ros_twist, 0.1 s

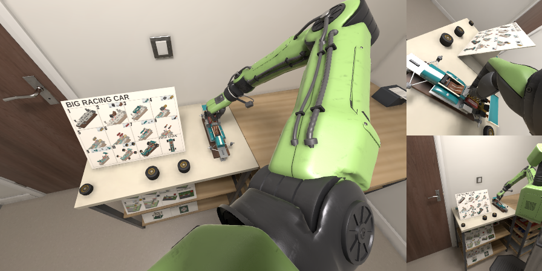R 470 -394 112, 15 -9 -98, 43 90 -1, 0, tips 15 39 124, 17 49 125, 6 44 66, -10 42 58. Base. Head -38 52. Camera 107 -45 625, 49 -38 -79, -61 -79 0

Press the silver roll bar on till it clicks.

twist: {linear: {x: 0.000, y: 0.000, z: 0.000}, angular: {x: 0.00, y: 0.00, z: 0.00}}
gripper: {position: 0.001}
thumb: {thumb_x: -0.005, thumb_y: -0.009, thumb_z: 0.010}
index: {index_x: 0.001, index_y: 0.017, index_z: 0.009}
middle: {middle_x: 0.000, middle_y: 0.006, middle_z: 0.021}
ring: {ring_x: 0.000, ring_y: 0.000, ring_z: 0.000}
cmd_vel: {linear: {x: 0.000, y: 0.000}, angular: {z: 0.00}}
head: {pan: 0.00, tilt: 0.00}
